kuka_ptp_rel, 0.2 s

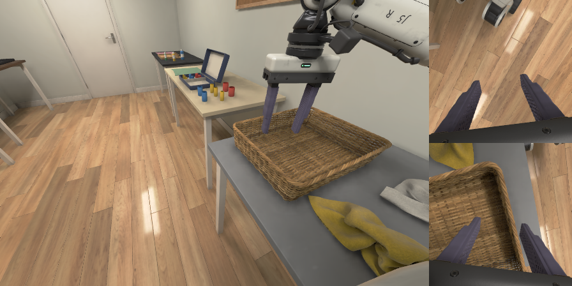R joints 123 58 -95 99 -68 110 -116, 416 -310 972, 0 0 -100, 33 94 0, 70. L joints 119 66 -78 123 -57 114 -74, 301 278 972, 0 0 -100, -65 76 0, 70. Torso joints 200. Base. Head -20 37. Camera 152 -30 1183, 75 -27 -61, -34 -94 0

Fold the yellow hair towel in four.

L: PTP_REL {A1 -0.03, A2 -0.12, A3 0.01, A4 0.05, A5 0.03, A6 -0.08, A7 0.15}
SET_base({forward 0.0, left 0.0, turn_left -3.98})
